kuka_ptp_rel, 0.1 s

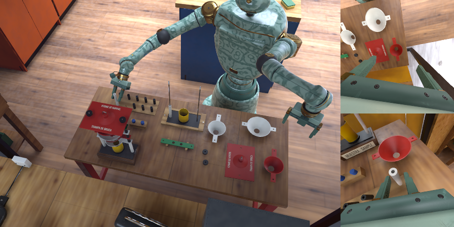R joints 71 40 -50 42 -114 46 -35, 754 -453 72, 72 12 -68, 16 -99 0, 36. L joints 121 -6 83 72 -57 -132 -20, 523 483 349, 0 0 -100, 0 100 0, 110. Torso joints 236. Base. Camera 1328 453 1365, -43 -37 -82, -61 79 -3

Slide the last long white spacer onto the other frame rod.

R: PTP_REL {A1 0.17, A2 -0.28, A3 0.02, A4 -0.53, A5 0.15, A6 -0.03, A7 -0.37}
